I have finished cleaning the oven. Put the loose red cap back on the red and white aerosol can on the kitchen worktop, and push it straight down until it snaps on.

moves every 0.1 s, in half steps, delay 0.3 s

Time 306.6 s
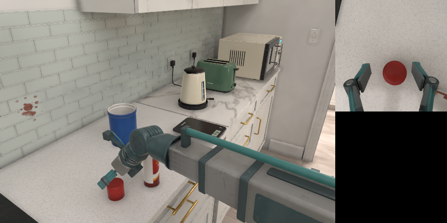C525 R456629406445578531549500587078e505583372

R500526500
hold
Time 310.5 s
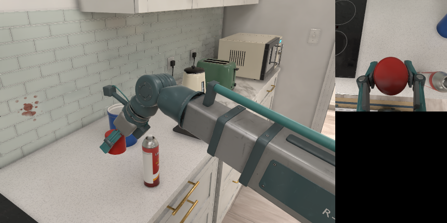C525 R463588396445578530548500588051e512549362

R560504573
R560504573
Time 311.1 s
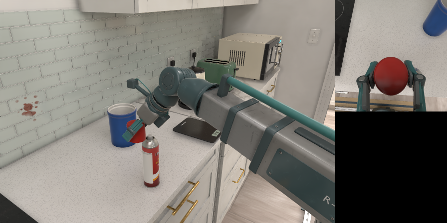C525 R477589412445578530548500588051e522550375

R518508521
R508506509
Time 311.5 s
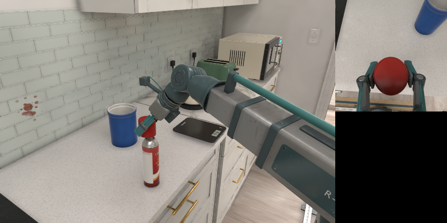C525 R483590421445578530548500588051e528551383

hold
hold
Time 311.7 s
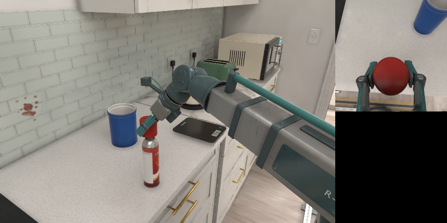C525 R484591421445578530548500588052e529551384

R504504505500510500500
R506508508500520500500
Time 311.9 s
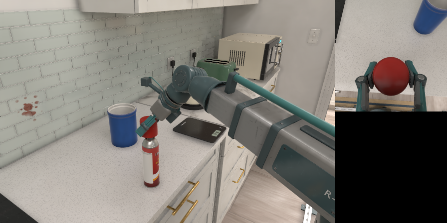C525 R484591421445578530548500588054e529551384

R506516508500526500500
R504522505500524500500
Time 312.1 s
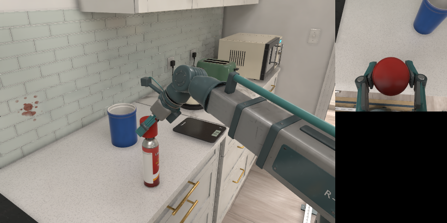C525 R484591421445578530548500588054e529551384

R501528502500516500500
R501532502
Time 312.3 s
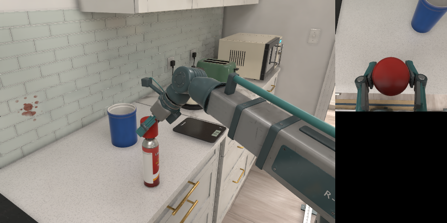C525 R484592422447578533553500585055e529552383

R500532500
R500530500
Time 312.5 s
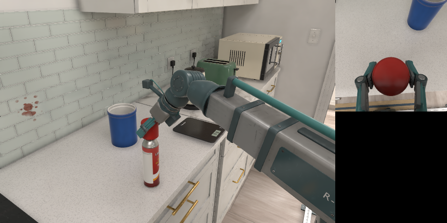C525 R485594422449578537559500581055e528553382

R500524500
R500520500
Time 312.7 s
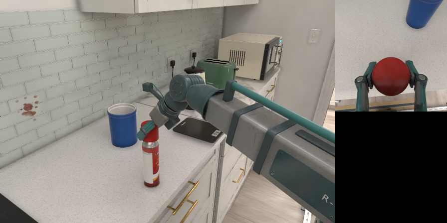C525 R485596422450578538560500580055e528555381

R500516500
R500514500
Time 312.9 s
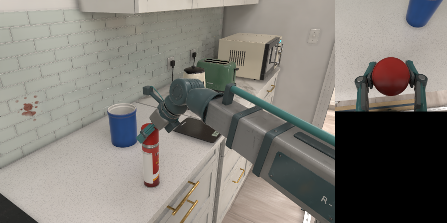C525 R485599423450578538561500580055e528557381

R502514499
R500516500
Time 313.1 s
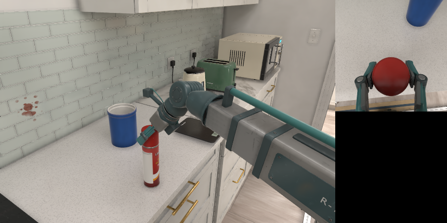C525 R485600423450578538561500580055e528559381

R500518500
R500518500
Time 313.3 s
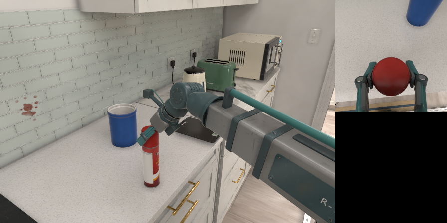C525 R485601423450578538561500580055e528559381

hold
hold
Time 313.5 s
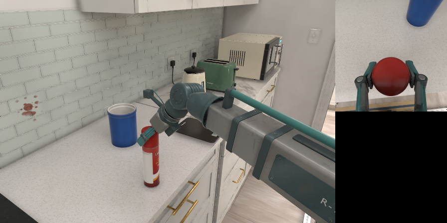C525 R485601422449577538560500580055e528560381

hold
R500504500
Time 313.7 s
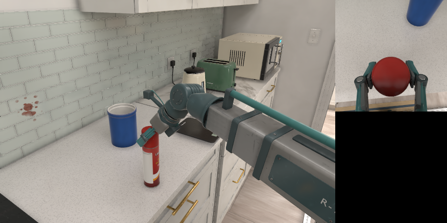C525 R485602423449577538560500580056e528560381

R500502500
R500498500
R500496500
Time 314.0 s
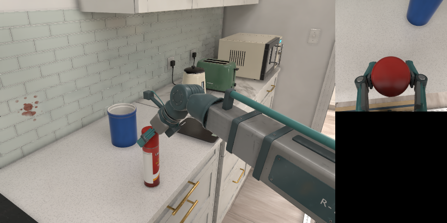C525 R485602423449577538560500580055e528561381

hold
hold
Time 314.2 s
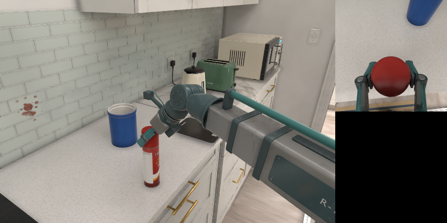C525 R485602423449578538560500580055e528560381

hold
hold
